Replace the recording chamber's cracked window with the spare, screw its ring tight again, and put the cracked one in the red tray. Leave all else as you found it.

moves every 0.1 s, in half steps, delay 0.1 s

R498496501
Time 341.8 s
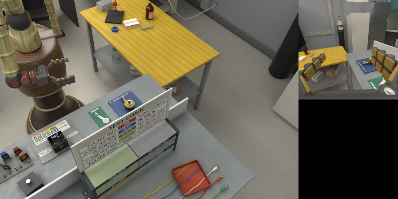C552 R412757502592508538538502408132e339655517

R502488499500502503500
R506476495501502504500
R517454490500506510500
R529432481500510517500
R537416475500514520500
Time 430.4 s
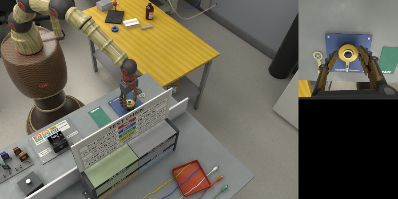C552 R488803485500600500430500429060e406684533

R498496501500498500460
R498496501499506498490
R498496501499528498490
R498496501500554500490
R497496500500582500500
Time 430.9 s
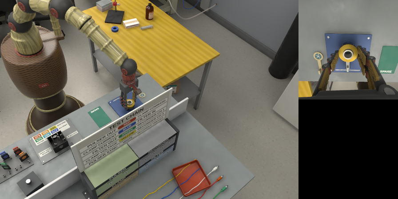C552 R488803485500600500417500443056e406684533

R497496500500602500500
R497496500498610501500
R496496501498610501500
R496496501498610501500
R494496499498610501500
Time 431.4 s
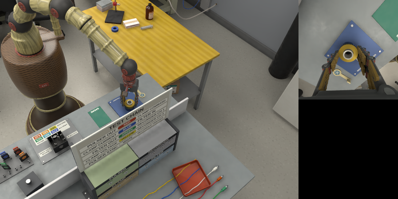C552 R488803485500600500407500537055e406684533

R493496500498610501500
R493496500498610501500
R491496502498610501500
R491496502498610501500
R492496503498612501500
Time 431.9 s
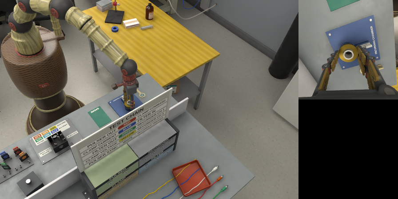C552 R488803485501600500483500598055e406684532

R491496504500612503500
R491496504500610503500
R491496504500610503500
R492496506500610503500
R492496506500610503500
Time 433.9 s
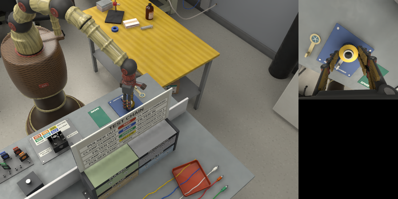C552 R488803485500600499472499404067e406684533

hold
Re500536497
hold
Re502532496
hold
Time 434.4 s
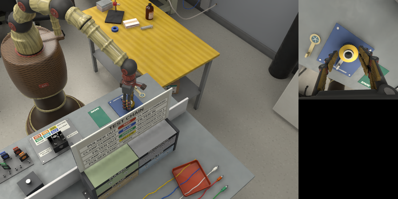C552 R488803485500600499472499404066e406684533

hold
R496496501500472500500
R496496501502442499500
R498496501502416499500
R498496501500400500500
R497496502500392500500
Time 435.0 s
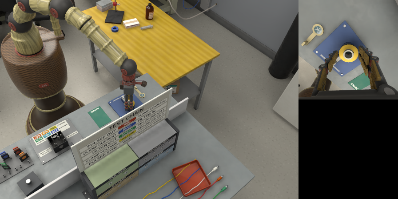C552 R488803485500600500518500402066e406684533

R497494502500390500500
R497494500500388500500
R497496500500388500500
R496496501503390500500
R497496502503390500500
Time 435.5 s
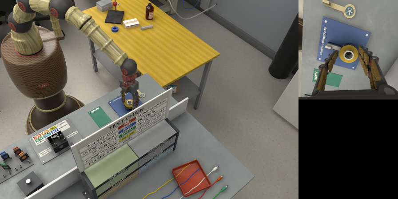C552 R488803485500600499593500464066e406684533

R498496501500390500500
R497496502500390500500
R497496502500390500500
R497496500502390499500
R497496500502390499500
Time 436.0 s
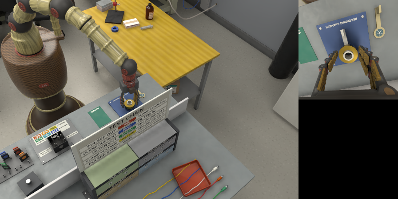C552 R488803485500600500580500561066e406684533

R497496500500390500500
R497496502500390500500
R497496502500390500500
R496496501500388500500
R496496501500388500500
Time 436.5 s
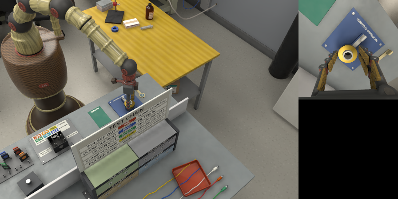C552 R488803485500600500490500600066e406684533

R498496501502390499500
R498496501502390499500
R497496502500390500500
R497496502500390500500
R497496502500390500500
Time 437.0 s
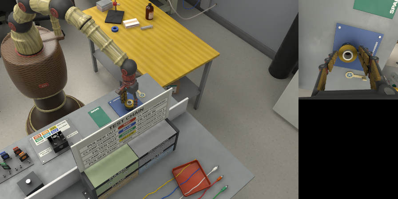C552 R488803485500600500410500543066e406684533

R497496500500390500500
R497496500500390500500
R498496501502392499460
R497496502502408499460
R496496501500428500460
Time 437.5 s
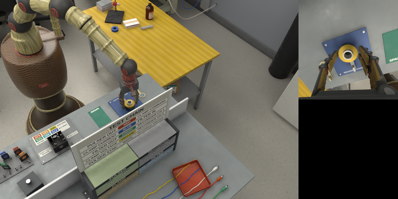C552 R488804485500600500415500448066e406684532

R496494501500460500500
R498494501500486500460
R498496501500498500460
R498496501500500500490e498532501
R498496501500500500490
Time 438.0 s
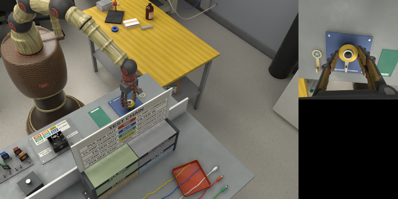C552 R488803485500600500431500428056e406684532

R498496501500500500490e498532501
Re497532500
hold
hold
R498496501499528498500
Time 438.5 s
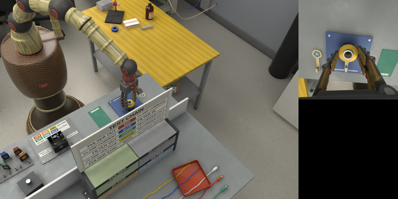C552 R488803485500600500431500428055e406686533

R498496501499558498500
R497496500499584498500
R496496501497602500500
R496496501498610501500
R496496501498610501500
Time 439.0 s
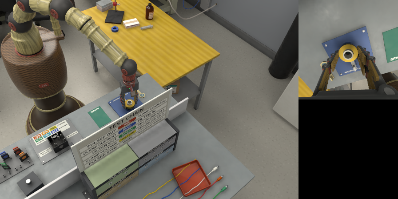C552 R488803485500600500401500487055e406686533

R496496501498610501500
R494496502498610501500
R493496500498610501500
R493496500498612501500
R491496502498612501500
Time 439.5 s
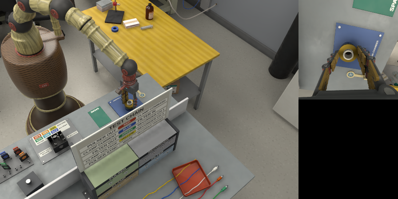C552 R488804485500600500437500577055e405685533

R492496503498610501500
R492496503498610501500
R491496504498610501500
R491496504498612501500
R491496504500612503500
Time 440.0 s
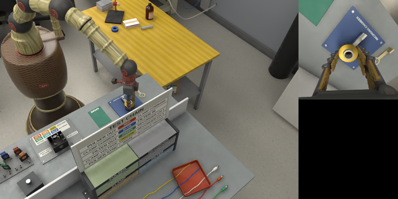C552 R488804484501600500533499594055e405685533

R492496506500610503500
R492496506500610503500
R493496508500610503500
R493496508500610503500
R493496508500610503500
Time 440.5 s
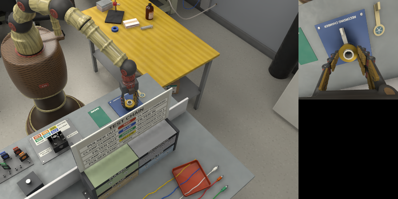C552 R488804484501600500595499531055e405685533

R496496508500612503500
R496496508501612502500
R496496508501610502500
R498496507501610502500
R498496507501610502500
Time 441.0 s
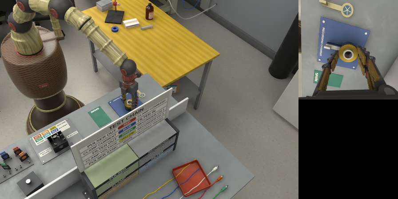C552 R488804484501600499569499427055e405684533

R499496506501610502500
R499496506501608502500
R498496504500592500500
R498496504500572500500
R500496503500540500500
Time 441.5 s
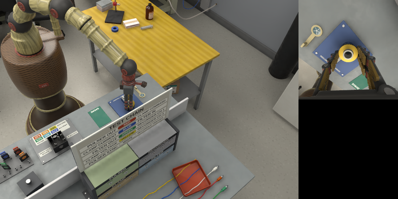C552 R487804485500600499483499401055e406685533

R500496503500514500500
hold
hold
R500496503500498500511
hold
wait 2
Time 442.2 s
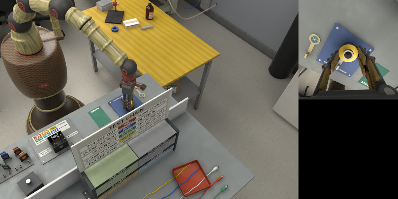C552 R487804485500600500471500404055e406685533

hold
Re499524498
R494494502
Re504524495
R496496501500496500500
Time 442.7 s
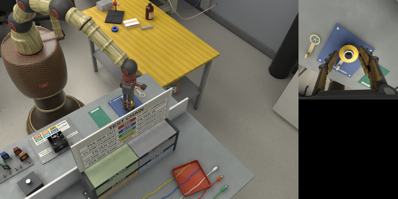C552 R488804485500600500472499404066e406686533

R498496501502474499500
R498496501502446499500
R497496500500418500500
R496496501500398500500
R497494502500390500500
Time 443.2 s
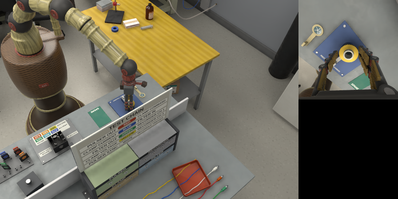C552 R488804485500600500517500402066e405686533

R498496501502390499500
R498496501502390499500
R496496501500390500500
R496494501500390500500
R497494502500388500500
